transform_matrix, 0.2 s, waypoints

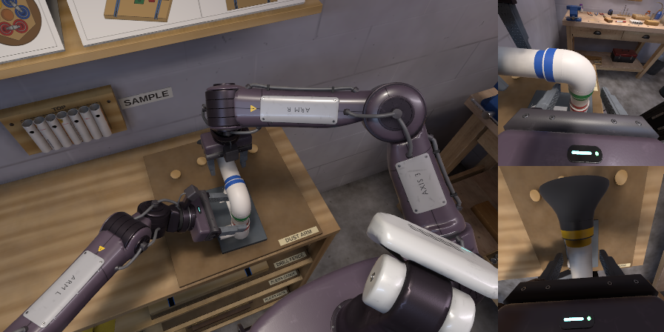R 514 21 195, -3 0 -100, -7 -100 0, 70. L 406 44 152, -4 -90 -44, -100 5 -1, 78. Base. Camera 51 187 921, 51 -25 -83, -39 -92 3
right matrix: 0.997 -0.067 -0.032 0.514 -0.067 -0.998 0.000 0.021 -0.032 0.002 -0.999 0.195; gripper: 0.070
left matrix: -0.031 -0.999 -0.043 0.406 -0.434 0.052 -0.899 0.044 0.900 -0.009 -0.435 0.152; gripper: 0.078
base: 0.000 0.000 0.000

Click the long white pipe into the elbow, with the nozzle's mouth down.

right matrix: 0.997 -0.060 -0.038 0.514 -0.060 -0.998 0.000 0.021 -0.038 0.002 -0.999 0.235
left matrix: -0.027 -0.999 -0.045 0.408 -0.438 0.052 -0.898 0.076 0.899 -0.005 -0.439 0.172
